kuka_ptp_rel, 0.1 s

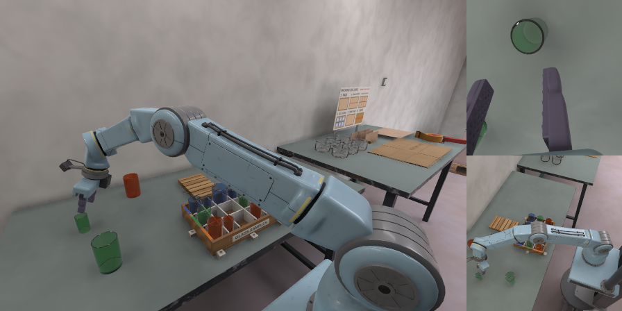R joints -24 65 4 46 -6 63 120, 722 355 107, 14 31 -94, 89 -46 -2, 46. Torso joints 521. Base. Camera -4 315 476, 76 -54 -35, -58 -82 1

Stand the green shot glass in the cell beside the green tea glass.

PTP_REL {A1 -0.38, A2 2.14, A3 -0.31, A4 -3.61, A5 -0.48, A6 1.70, A7 -0.11}
